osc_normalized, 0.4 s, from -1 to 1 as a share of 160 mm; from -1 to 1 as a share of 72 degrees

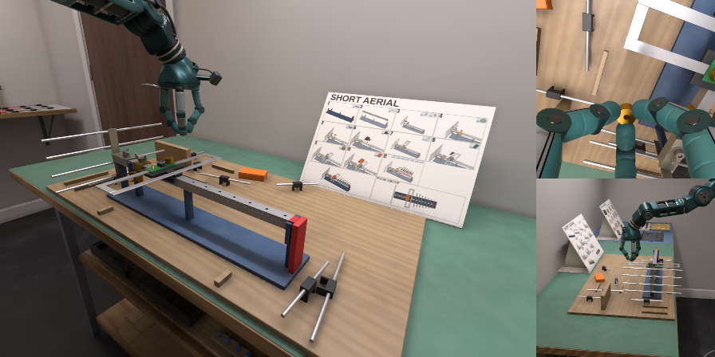R 662 167 176, 0 0 -100, -98 18 0, 12, tips 0 -14 152, 14 8 153, -11 6 152. Base. Camera 244 -362 315, 78 50 -38, 56 -83 5

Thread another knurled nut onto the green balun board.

[-0.414, -0.204, -0.024, -0.006, -0.003, -0.307, 1.00, 0.000, 0.000, 0.000, 0.000, 0.000, 0.000, 0.000, 0.000, 0.000, 0.000, 0.000, 0.000]
